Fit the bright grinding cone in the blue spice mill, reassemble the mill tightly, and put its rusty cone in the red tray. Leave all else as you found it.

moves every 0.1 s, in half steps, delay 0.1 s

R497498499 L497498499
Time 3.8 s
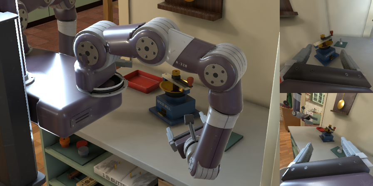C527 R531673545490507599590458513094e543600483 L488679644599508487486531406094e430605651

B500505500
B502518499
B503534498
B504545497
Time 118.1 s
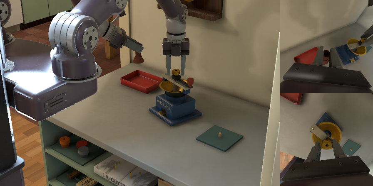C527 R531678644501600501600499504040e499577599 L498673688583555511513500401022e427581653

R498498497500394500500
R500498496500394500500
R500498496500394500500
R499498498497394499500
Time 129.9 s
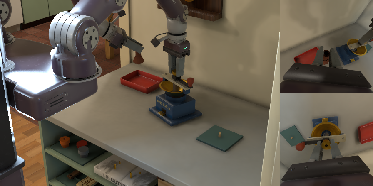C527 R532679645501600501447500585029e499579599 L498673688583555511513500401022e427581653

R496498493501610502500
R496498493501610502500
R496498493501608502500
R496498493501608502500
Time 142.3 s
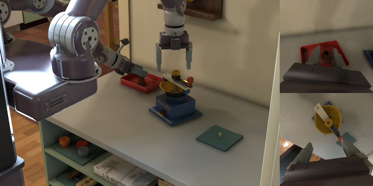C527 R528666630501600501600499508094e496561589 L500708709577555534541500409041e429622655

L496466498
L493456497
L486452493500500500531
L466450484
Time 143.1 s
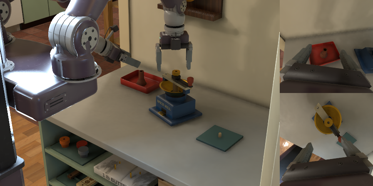C527 R528666630501600500600499508094e496561589 L488691704576555535542500409094e425600656

L463478483
L482488490
hold
hold
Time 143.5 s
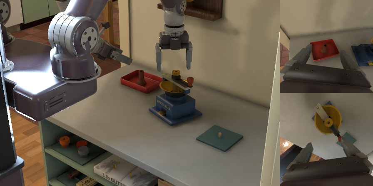C527 R528666630501600500600499508094e496561589 L482687701576555534541500409094e421592656

hold
R498496478505504497500
R498492456510508493500
R500488433515512490500
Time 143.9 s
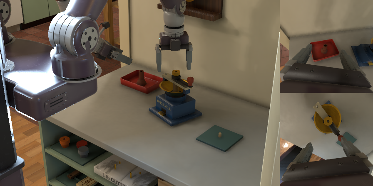C527 R528666627503600503600497506094e496560588 L482687701576555534541499409094e421592656

R500486419517516489500
R500486415517516489500
R500486419517514489500
R500488433513512491500e498470456 Le499502498
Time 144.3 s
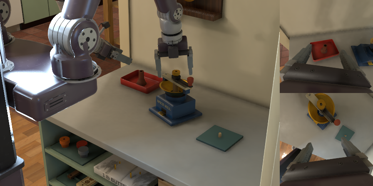C527 R528664611511598515599489495094e494550576 L482687701577555534541499409094e421592656

R500492452510510493500
R500496474
hold
hold
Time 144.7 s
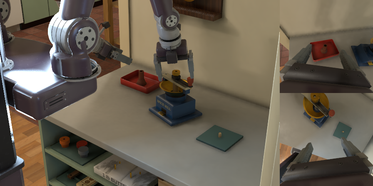C527 R529662603516597520598486489094e493546569 L482687701577555534541499409094e421592656

hold
hold
hold
hold
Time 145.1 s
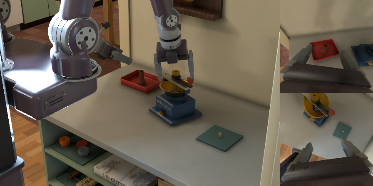C527 R529662603516597520598486489094e493546569 L482687701576555534541499409094e421592656

hold
hold
hold
hold
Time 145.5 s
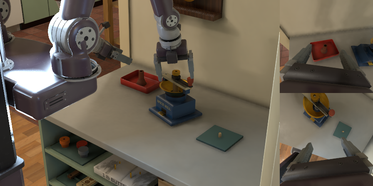C527 R529662603516597520598486489094e493546569 L482687701576555534541499409094e421592656

hold
hold
hold
hold
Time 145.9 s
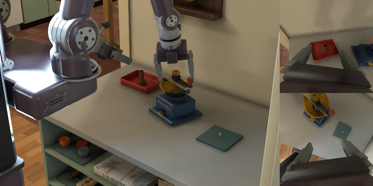C527 R529662603516597520598486489094e493546569 L482687701576555534541499409094e421592656

done
